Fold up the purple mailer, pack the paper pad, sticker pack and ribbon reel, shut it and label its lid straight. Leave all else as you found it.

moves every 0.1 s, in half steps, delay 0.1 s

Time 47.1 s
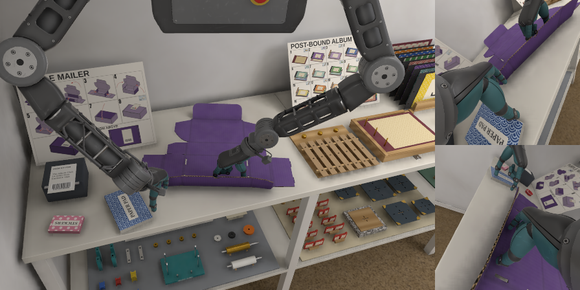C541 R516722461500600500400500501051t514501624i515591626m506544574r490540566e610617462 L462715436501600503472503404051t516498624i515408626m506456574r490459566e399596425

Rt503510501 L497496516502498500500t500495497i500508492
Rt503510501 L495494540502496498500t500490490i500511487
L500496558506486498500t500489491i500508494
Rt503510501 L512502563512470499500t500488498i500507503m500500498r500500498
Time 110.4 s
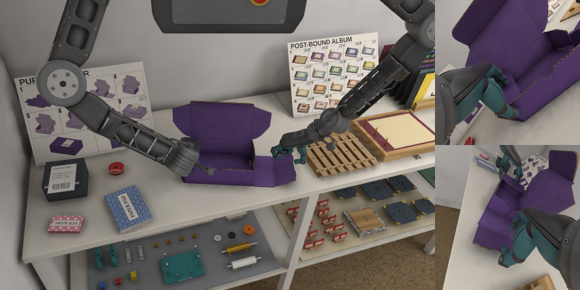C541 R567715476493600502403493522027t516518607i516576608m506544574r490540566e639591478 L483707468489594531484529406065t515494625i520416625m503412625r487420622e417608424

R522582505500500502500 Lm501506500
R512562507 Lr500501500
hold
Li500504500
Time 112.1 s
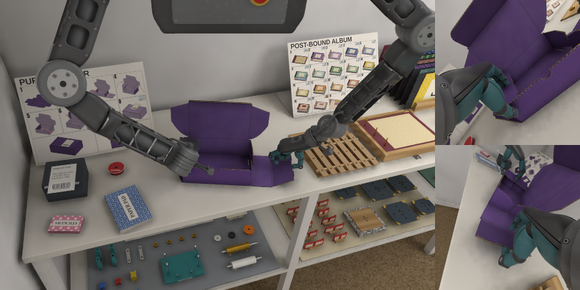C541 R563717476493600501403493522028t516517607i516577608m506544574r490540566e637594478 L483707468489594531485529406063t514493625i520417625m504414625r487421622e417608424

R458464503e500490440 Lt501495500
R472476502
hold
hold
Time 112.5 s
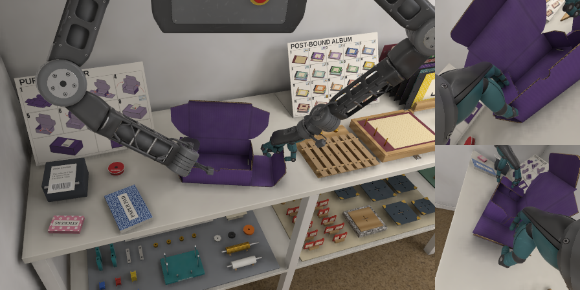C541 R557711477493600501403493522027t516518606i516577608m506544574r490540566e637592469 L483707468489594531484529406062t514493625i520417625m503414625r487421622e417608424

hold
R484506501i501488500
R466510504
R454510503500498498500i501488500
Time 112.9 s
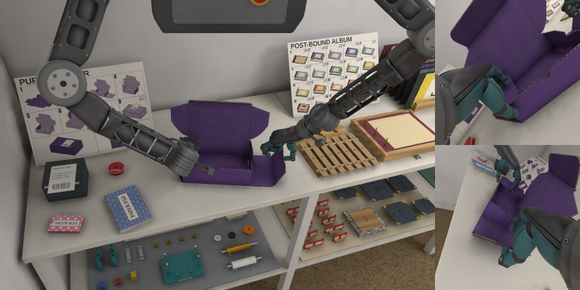C541 R556712477493600502403492522026t516518606i516574608m506544574r490540566e636593468 L483707468489594531485529406062t514493625i520418625m503414625r487421622e417608424

R474512500499500492500t500503500i500502499e437518367
R498512494497500490500t500508499i500500498m500500498r500500498e449506396
R512508495499500492500t501513497i501495495m500500497r500500497
R522506497500500494500t502515496i502490495m500500497r500500497
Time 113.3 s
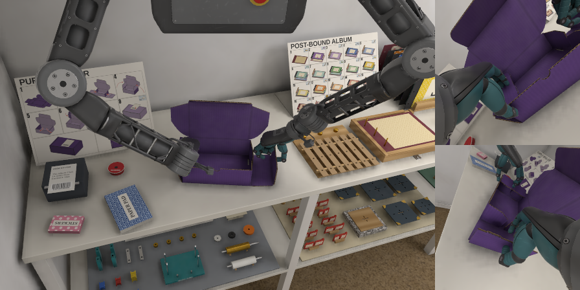C541 R551714477496600500402497521020t515520606i517567607m506543573r490540566e626597448 L483707468489594531484529406062t514493625i520418625m503414625r487421622e417608424

R528504496500502494500m500500497r500500497
R522502498t502515496i501491498m500500497r500500497
Rt502513496i501493499m500500497r500500497
Rt502513496i501493500m500500497r500500497
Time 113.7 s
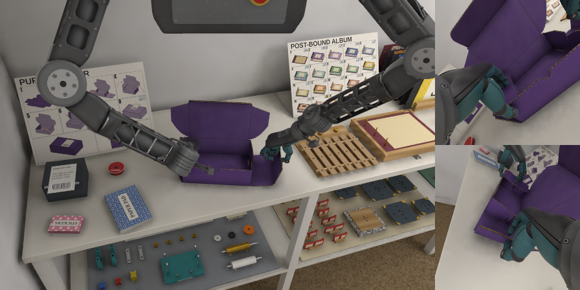C541 R556715476500600500402500522005t516530604i519557602m506543569r490541562e626595446 L483707468489594531484529406062t514493625i520418625m503414625r487421622e417608424

Rt503513496i501495500m500500497r500500497
Rt501501501i498509506m500500505r500500503
Rt501500501r500499504
Rm500500506 Lt502494500i501504500m501506501r500502500
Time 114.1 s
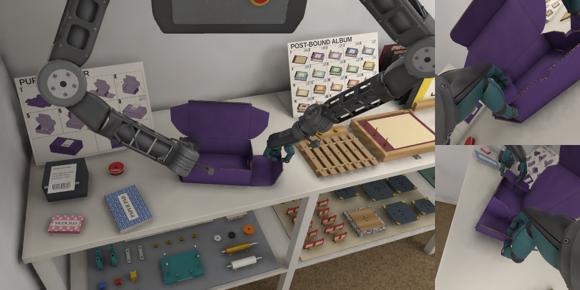C541 R557715476501600500402501521000t517533607i520552604m506543567r490543561e626595446 L483707468489594531484529406061t514493625i520418625m503414625r487422622e417608424

R496500498t501501499m500501503r500499504 B500500502
R498500496498502502500m500500502r500498504 L498508500496500500500m501506500 B500500504
R498500494t501502498m500500502r500498504 L498508502496502500500i500504500 B500500506
R498500494498504500500r500498504 B500500507
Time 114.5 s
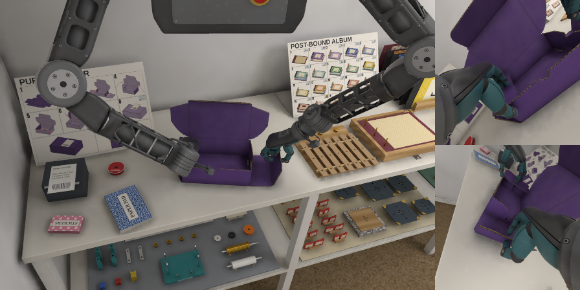C541 R556715476500600500402500521006t517531608i518561608m506543573r490541566e627595447 L483707468489594531485529406060t514492625i521419626m503414625r487423622e417608423

R499500492500506500500t501503498 L498508502496504500500 B500500509
R499500490500506500500t501503498r500499501 L498508504496504500500 B500500512
R501500488500506500500 L497508506496504500500 B500500514
R501500488500506500500t501504498r500499499 L498508504496506500500 B500500515
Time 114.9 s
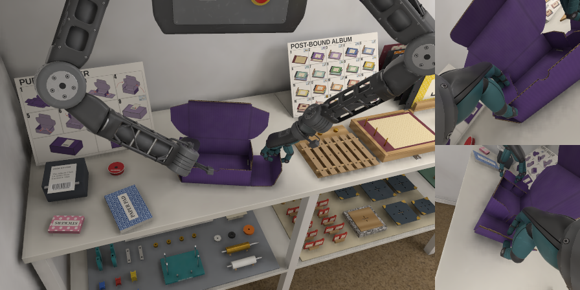C541 R556715476500600500402500522006t517531607i518561608m506543574r490539569e627594449 L483707468489594531484529406060t514492625i521419626m504415625r487423622e417608421

R502500486500506500500t501504497 L497508506496506500500 B500500517
R500500486500508500500t501505497r501499499 L497508506496506500500 B500500519
R500500484498510500500 L497508506498508500500 B500500520
R500502484498510500500 L497508506498508500500 B500500521
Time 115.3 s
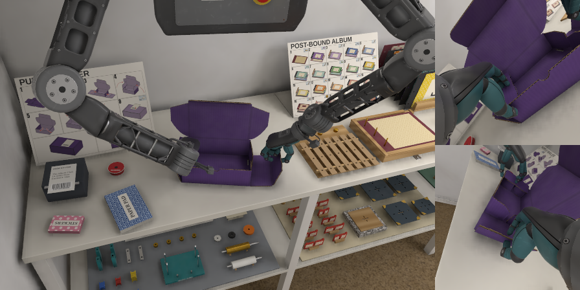C541 R556715476500600500402500521006t518531607i518561608m506543574r490539568e627593454 L483707468489595531485529405060t514492625i521420626m504415625r487423622e418608417

R501500484500510500500r500500499 L499508508496508499500 B500500522
R501500484500510502500t501506497 L499508508496508499500 B500500523
R502500482500510502500r500500499 L498508508496510499500 B500500524
R501500484500510500500r500500498 L498508508496510499500 B500500524
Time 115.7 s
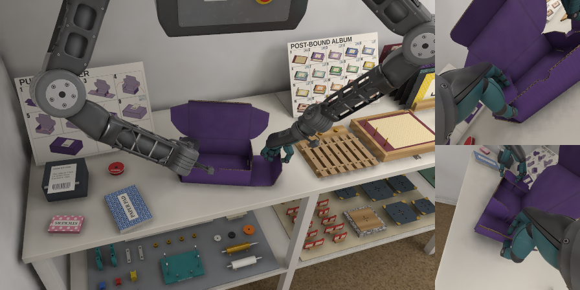C541 R556715476500600500402500522006t518531607i518561608m506543574r490539568e628592459 L483707468489594531485529406060t514492624i521420626m504415625r487423622e419608413

R498500481500510500500t500506497 L499508506496508499500 B500500524
R500500484500512500500 L499508506498508500500 B500500525
R500500484500512500500r500500498 L498508508498510501500 B500500525
R501500484500512500500 L498508508496510501500 B500500525
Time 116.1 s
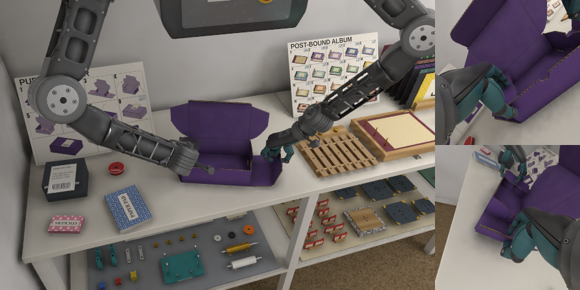C541 R556715476500600500402500521005t517532606i518561608m506543574r490540567e628591465 L483707468489594531485529406060t514493624i521420626m504416625r487423622e420608408

R501500484500510500500 L498508508496510499500 B500500524
R499500483500510500500t501506498 L498508506496508499500 B500500523
R499500485499510502500 L500508506496508499500 B500500523
R499500485499510502500r500499499 L500508506496508499500 B500500522
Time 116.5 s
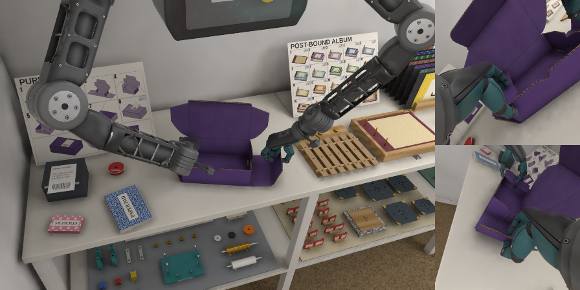C541 R556715476501600500402501521005t517532606i518561608m506543574r490541566e627590472 L483707468489594531485529406060t514493624i521420626m504416625r487423622e422608403

R501500487502510501500r500498499 L500508506498508499500 B500500521
R500500485502510501500 L498508504497508501500 B500500519
R499500487500508500500 L498508504496508500500 B500500518
R499500488500508500500t501507498 L498508504496506498500 B500500516
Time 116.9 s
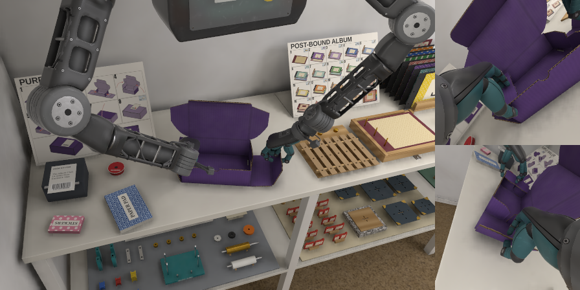C541 R556715476500600500402500521005t518532606i518561608m506543574r490540566e627590480 L483707468488594531485529406060t514493624i521420626m504416625r487423622e424608398

R498500490500508500500e496498485 L498508504496504498500 B500500515
R500500491500508500500e497498488 L498508504498504499500 B500500513
R499500493e497498492 L499508502498504499500 B500500511
R498500495499504502500r500499498e498500495 L499508502496504500500 B500500509
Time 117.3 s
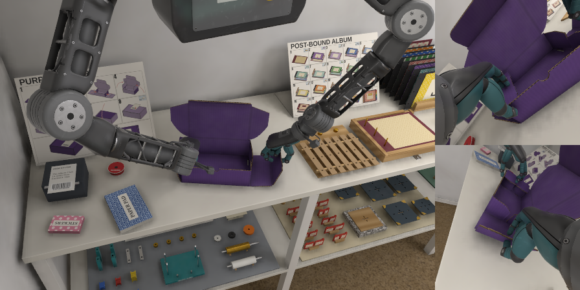C541 R556715476501600500402501521005t517532606i518561608m506543574r490540566e626590482 L483707468488594531485529405060t514493624i521420626m504416625r487423622e425608396

R497498496499504502500e499500497 B500500507
R497500496e499500497 B500500505
Re499500497 L498508499498500499500 B500500503
R496500500502502501500
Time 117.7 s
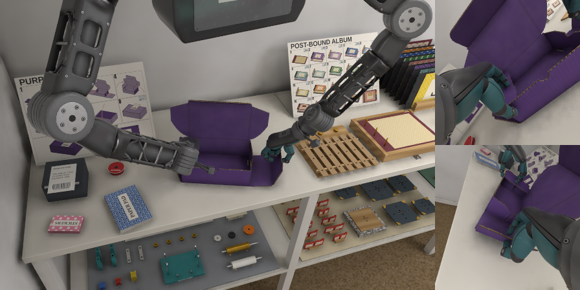C541 R556715476500600499402500521005t517532607i518561608m506543574r490540566e625590484 L483707468488595530485529405060t514493624i521420626m504416625r487423622e427608395

Rt501508497
hold
hold
R500500500500500500500t500503499i500495500r500500499 L500500500500500500500
Rt500501500r500501500
